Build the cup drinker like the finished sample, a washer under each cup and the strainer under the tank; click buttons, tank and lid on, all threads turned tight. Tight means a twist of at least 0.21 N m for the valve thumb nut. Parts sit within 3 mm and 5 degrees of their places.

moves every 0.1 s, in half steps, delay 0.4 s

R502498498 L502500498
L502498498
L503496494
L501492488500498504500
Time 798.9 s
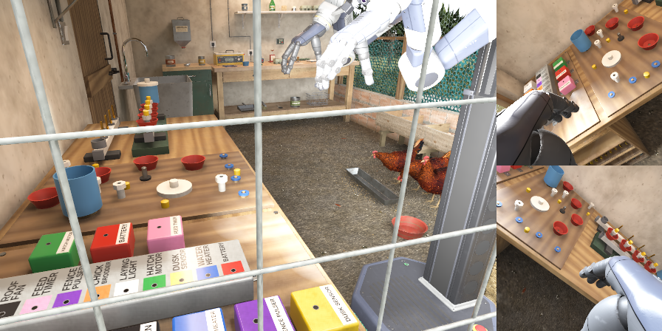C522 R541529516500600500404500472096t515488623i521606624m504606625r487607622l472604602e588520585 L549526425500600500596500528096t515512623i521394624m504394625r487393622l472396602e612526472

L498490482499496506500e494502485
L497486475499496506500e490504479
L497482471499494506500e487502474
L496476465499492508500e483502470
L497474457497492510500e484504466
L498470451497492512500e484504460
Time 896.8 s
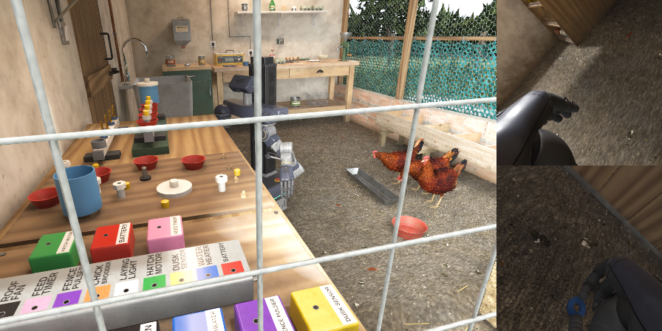C522 R353799789500600500406500467011t517528607i518564608m506545564r490541558l478541552e420707852 L538699639500600500508500600096t515512623i521394624m504394625r487393622l472396602e563701716

R498398498e476452535
R498398500e478452532
R498396500e479452528
R498396500e477452524
R498398500e477452522
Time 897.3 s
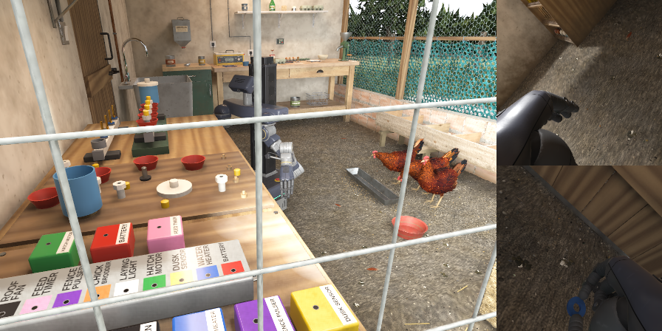C522 R353771789500600500406500467011t517528607i518564608m506545564r490541558l478541552e412693864 L538699639500600500508500600096t515512623i521394624m504394625r487393622l472396602e563701716

R498398500e476450517
R498396500e476448515
R498396500e477448511
R496398500e475446509
R496398500e475444507
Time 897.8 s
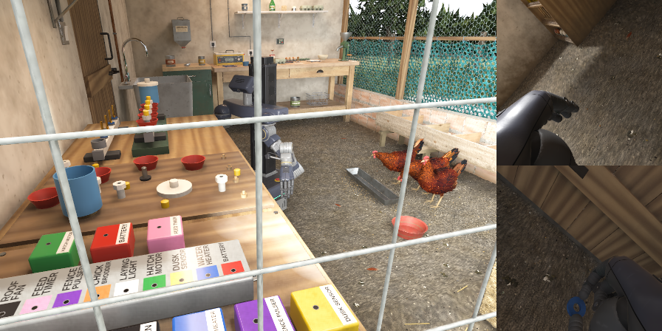C522 R352743789500600500406500467011t517528607i518564608m506545564r490541558l478541552e406679871 L538699639500600500508500600096t515512623i521394624m504394625r487393622l472396602e563701716

R498398500e479452504
R500404502e486464502
R498414500
R498432500
R500454500
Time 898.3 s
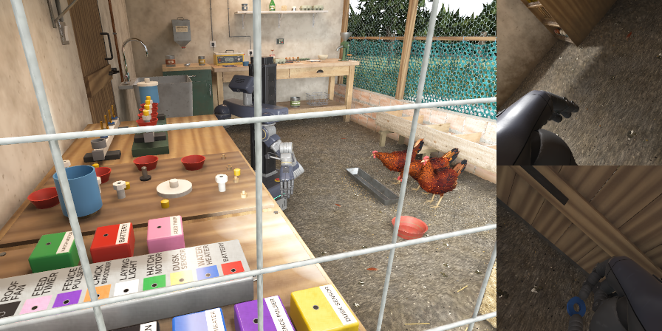C522 R352712789500600500406500467011t517528607i518564608m506545564r490541558l478541552e400665873 L538699639500600500508500600096t515512623i521394624m504394625r487393622l472396602e563701716

R500476502
hold
hold
hold
hold
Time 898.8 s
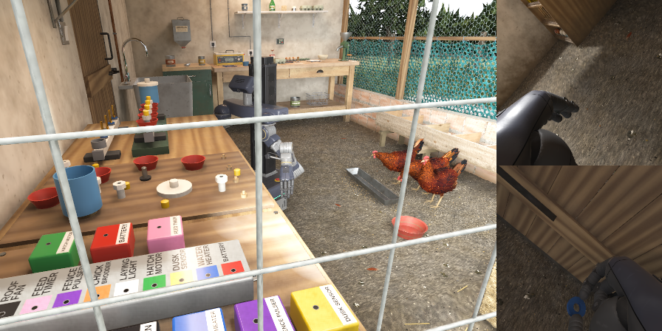C522 R351696788500600500406500467011t517529607i518564608m506545564r490541558l478541552e397658873 L538699639500600500508500600096t515512623i521394624m504394625r487393622l472396602e563701716

hold
R502498500 L500498500
R502494500e500492500 L500492500e500494500
R500486500e500484500 L500486500e500486500
R500480500e500478500 L500480502e500480502
R500474500e500474500 L502476502e500476502
R502468500e500468500 L502468500e500470500
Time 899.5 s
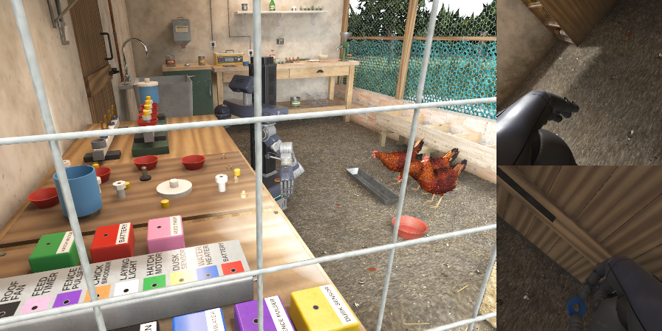C522 R351695789500600500406500467011t517529607i518564608m506545564r490541558l478541552e397657873 L538698639500600500508500600096t515512623i521394624m504394625r487393622l472396602e563700716

R502462502e502464500 L500462500e500464500
R500456502e500460500 L500456500e500458498
R500452500e500456500 L500452500e502454496
R500448500e498454500 L502448500e503454494
R500452500e500456500 L502452502e502456496
